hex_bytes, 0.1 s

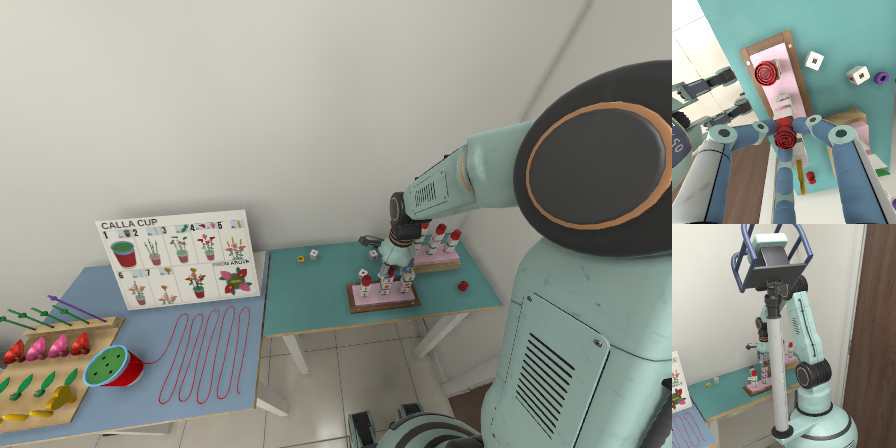R 159 571 357, -1 100 0, 68 0 74, 21, tips 0 -18 145, 17 10 146, -14 10 145. Base. Camera 1523, 0 72 69, 100 0 0

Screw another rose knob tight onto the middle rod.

7F97F7803806807A88F58800800800800800800800800800800800800
